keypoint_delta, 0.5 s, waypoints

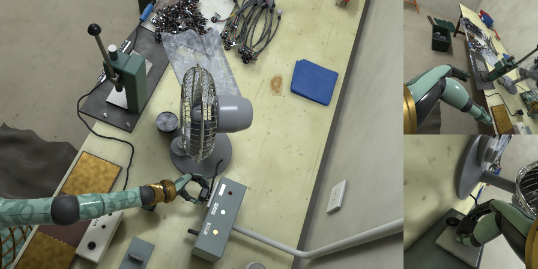R 123 1114 310, 82 48 -31, 34 3 94, 33, tips 14 15 105, 20 61 105, 6 60 105. L -537 879 603, 77 36 -52, -36 -43 -83, 81, tips 13 10 103, 18 -89 104, 3 -89 105. Camera 1189, 10 91 41, 99 -11 0

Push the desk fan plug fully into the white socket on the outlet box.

R506483496477520477499519527t500488499i500514500m500515500 L500500499501500501501500501
